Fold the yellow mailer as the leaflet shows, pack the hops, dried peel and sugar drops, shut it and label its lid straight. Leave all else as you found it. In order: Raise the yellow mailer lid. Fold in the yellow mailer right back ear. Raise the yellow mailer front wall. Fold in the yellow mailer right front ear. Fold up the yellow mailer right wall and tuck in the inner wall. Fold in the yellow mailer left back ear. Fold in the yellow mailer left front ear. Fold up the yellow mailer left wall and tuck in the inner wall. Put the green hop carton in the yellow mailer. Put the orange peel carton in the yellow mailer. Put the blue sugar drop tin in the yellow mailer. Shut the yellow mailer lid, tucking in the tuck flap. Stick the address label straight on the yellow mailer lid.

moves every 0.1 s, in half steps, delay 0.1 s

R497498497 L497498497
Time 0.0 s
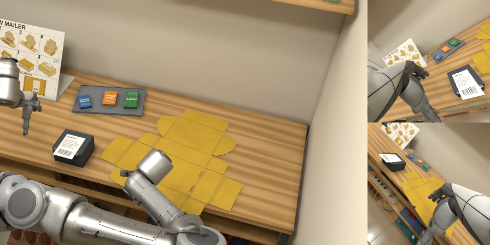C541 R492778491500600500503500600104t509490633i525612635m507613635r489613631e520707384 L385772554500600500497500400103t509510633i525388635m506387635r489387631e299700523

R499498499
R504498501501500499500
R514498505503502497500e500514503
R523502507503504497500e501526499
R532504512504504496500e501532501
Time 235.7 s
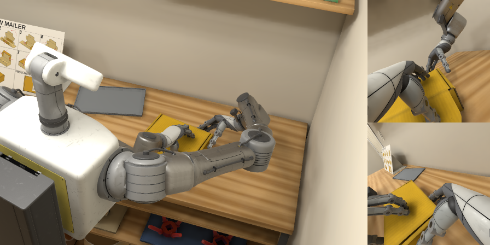C541 R538807579431566470478520595104t509490633i524610636m506613636r489613631e565736492 L518807562536590525458539418096t509506634i525393635m507393635r488392631e408778564

L486514483513500494500
Ri500495501 L486514480518500490500
Ri501497501 L486516480519500489500
Ri501500500 L491512487514500493500t500499500
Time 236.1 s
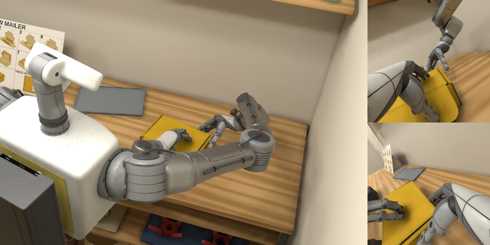C541 R538807579431566470477520595103t509490633i524605637m506613636r489613631e565736492 L516808558540586531459547422094t510504634i525393635m507393635r488392631e406781561

Ri501502499 L495508493
Ri501502499 L499504498503500498500
Ri501503499 Lt500502499
Ri501504499 Lt500502499m500499500
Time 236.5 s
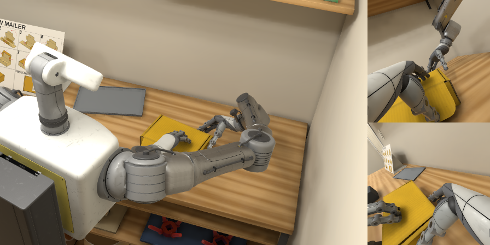C541 R538808579431566469477520595103t509490633i524606637m506613636r489613631e565736492 L515809557542584535460552424093t510502634i525393635m507393635r488392631e405782560

Ri501505498 L497506499t499505499i500498500m500497500r500497500
Ri501505498 L495510496502504499500i500499500m500501500r500501500e497496507
Ri501504498 L495514493t499506500i500498500m500498500r500498500
Ri501505498 L495514493505504497500t499506499i500497499m500496500r500496500
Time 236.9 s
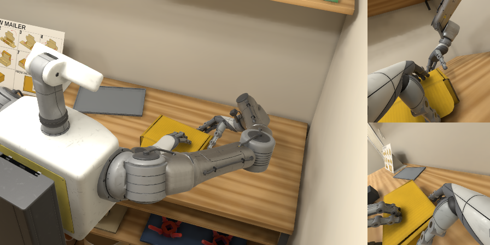C541 R538808579431565469477521595104t509490633i525609636m506613636r489613631e565736492 L515810556543584535459552425099t509507633i525391635m507392635r488392631e405782560

Ri501506497 L495510496
Ri501507497 L496504498m500497500
Ri501507497 L497500499502500499500m500498500
Lt500498500
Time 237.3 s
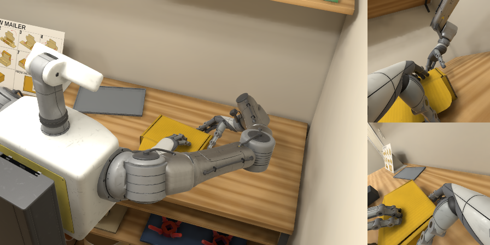C541 R538808579431565469477521595104t509490633i525612635m506613636r489613631e565736492 L514812555544582536459554426103t508514632i525388635m507387635r488387631e404783560

Ri501506497 Lt500497501m499500500
Ri501506497 Lm500501500
Ri501506497 Lt501495502i500501501m500503500r500502500
L501498504t501496501i500500501m500501500r500501500
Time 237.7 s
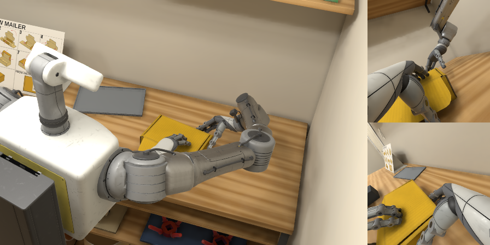C541 R538808579431565469476521595104t509490633i525614634m506613636r489613631e565736492 L514812555544582536459554427103t508513632i525388635m506387635r488387631e404783560

L504498509498500501500t501495501m500501500
L505498514497498502500
L505498514497498502500t501495502m500501501
Ri501501499 L505498514
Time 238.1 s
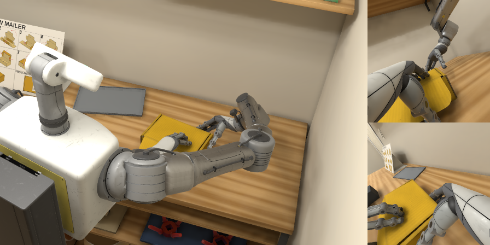C541 R538808579431566469477521595104t509490633i525618633m506614636r489613631e565736492 L515812557543583536459553426103t509512632i525390636m507388635r489388631e404783560

L505498514497500502500t501493502
Ri501498500 L504498512t501490502m500502500
Ri502497501m501496500 Lt501491503i500499500m500501500r500501500
Ri502496501 Lt501489503i500501500m500502500
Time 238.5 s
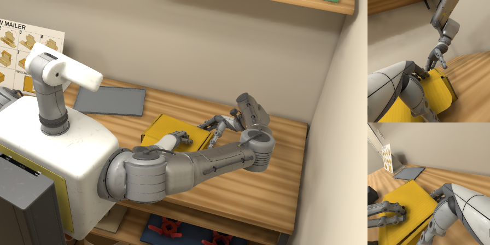C541 R538808579431566470477520595104t509490633i524620632m506616635r489613631e565736492 L516811559542584535459552425103t508514631i525390636m507387635r489388631e405782561

Ri502495502m501495500 Lt500490503
Ri502494502m501495501 Lt501491503i499500500m499501501r500502501
Ri502493502m501494501 Lt500493503i500499500
R493500493500496500500i502492502 L500494507496498501500t500496501m500501500r500501500
Ri503492503m501494501 L504480512494496502500t500499500i500501500m500500499r500500499e510486510
